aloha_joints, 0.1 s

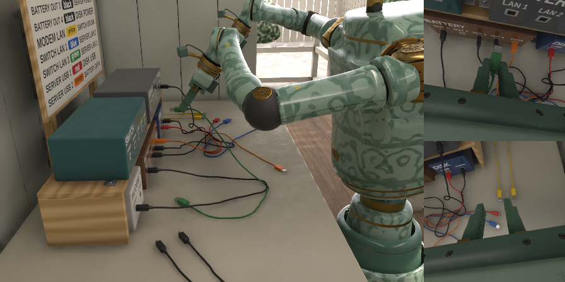R joints 143 89 -116 128 103 -87 66, 480 -394 1046, 60 1 -80, 0 -100 -1, 31. L joints 86 4 -67 90 84 -125 111, 585 -33 989, 56 -3 -83, -6 -100 0, 15. Torso joints 257. Base. Camera 508 1023 1324, 0 -92 -39, -100 1 -2
[1.503, 0.071, -1.169, 1.576, 1.471, -2.181, 1.935, 0.13, 2.503, 1.554, -2.027, 2.234, 1.794, -1.523, 1.156, 0.28, 0.257, 0.000, 0.000, 0.000]

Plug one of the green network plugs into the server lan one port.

[1.541, -0.034, -1.171, 1.404, 1.425, -2.149, 1.926, 0.00, 2.503, 1.555, -2.027, 2.234, 1.794, -1.522, 1.155, 0.28, 0.257, 0.000, 0.000, 0.000]
